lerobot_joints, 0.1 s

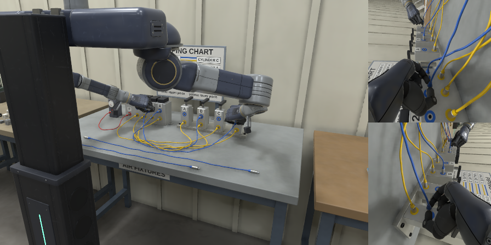R joints 47 74 -106 46 -22 40 28, 691 -287 932, 77 2 -64, -3 100 0, 2, tips 18 34 107, 18 57 108, 6 45 63, -10 43 56, -22 42 51. L joints 41 73 -108 49 -9 36 28, 689 193 931, 73 -16 -66, 2 98 -21, 2, tips 18 -35 106, 18 -59 108, 6 -45 63, -10 -43 56, -22 -42 51. Torso joints 647. Base. Camera -538 -563 1366, 86 39 -33, 41 -91 0
{"right_j1.pos": 46.8, "right_j2.pos": 74.4, "right_j3.pos": -106.3, "right_j4.pos": 46.5, "right_j5.pos": -22.1, "right_j6.pos": 40.0, "right_j7.pos": 27.9, "right_grip.pos": 2, "right_thumb_x.pos": 17.5, "right_thumb_y.pos": 33.7, "right_thumb_z.pos": 106.7, "right_index_x.pos": 18.4, "right_index_y.pos": 57.2, "right_index_z.pos": 108.3, "right_middle_x.pos": 6.2, "right_middle_y.pos": 44.9, "right_middle_z.pos": 63.4, "right_ring_x.pos": -10.5, "right_ring_y.pos": 42.7, "right_ring_z.pos": 56.4, "right_little_x.pos": -22.0, "right_little_y.pos": 42.1, "right_little_z.pos": 51.0, "left_j1.pos": 40.9, "left_j2.pos": 72.6, "left_j3.pos": -108.3, "left_j4.pos": 49.2, "left_j5.pos": -8.7, "left_j6.pos": 36.3, "left_j7.pos": 27.8, "left_grip.pos": 2, "left_thumb_x.pos": 18.0, "left_thumb_y.pos": -34.9, "left_thumb_z.pos": 106.1, "left_index_x.pos": 18.3, "left_index_y.pos": -58.7, "left_index_z.pos": 107.5, "left_middle_x.pos": 6.2, "left_middle_y.pos": -44.9, "left_middle_z.pos": 63.5, "left_ring_x.pos": -9.9, "left_ring_y.pos": -43.2, "left_ring_z.pos": 56.1, "left_little_x.pos": -21.9, "left_little_y.pos": -41.8, "left_little_z.pos": 50.9, "t1.pos": 646.7, "forward.pos": 0.0, "left.pos": 0.0, "turn_left.pos": 0.0}

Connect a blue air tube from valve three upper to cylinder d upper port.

{"right_j1.pos": 45.9, "right_j2.pos": 74.5, "right_j3.pos": -106.0, "right_j4.pos": 45.1, "right_j5.pos": -21.9, "right_j6.pos": 40.7, "right_j7.pos": 27.9, "right_grip.pos": 0, "right_thumb_x.pos": 18.4, "right_thumb_y.pos": 38.0, "right_thumb_z.pos": 104.7, "right_index_x.pos": 19.3, "right_index_y.pos": 52.3, "right_index_z.pos": 105.5, "right_middle_x.pos": 6.2, "right_middle_y.pos": 44.9, "right_middle_z.pos": 62.7, "right_ring_x.pos": -10.6, "right_ring_y.pos": 42.8, "right_ring_z.pos": 56.1, "right_little_x.pos": -21.4, "right_little_y.pos": 41.7, "right_little_z.pos": 51.1, "left_j1.pos": 39.9, "left_j2.pos": 72.9, "left_j3.pos": -108.4, "left_j4.pos": 47.8, "left_j5.pos": -8.5, "left_j6.pos": 36.8, "left_j7.pos": 28.6, "left_grip.pos": 0, "left_thumb_x.pos": 18.1, "left_thumb_y.pos": -39.0, "left_thumb_z.pos": 104.1, "left_index_x.pos": 19.3, "left_index_y.pos": -54.2, "left_index_z.pos": 105.0, "left_middle_x.pos": 6.3, "left_middle_y.pos": -44.6, "left_middle_z.pos": 62.8, "left_ring_x.pos": -10.0, "left_ring_y.pos": -43.4, "left_ring_z.pos": 55.6, "left_little_x.pos": -21.5, "left_little_y.pos": -41.7, "left_little_z.pos": 51.1, "t1.pos": 646.7, "forward.pos": 0.1, "left.pos": 0.0, "turn_left.pos": 0.0}
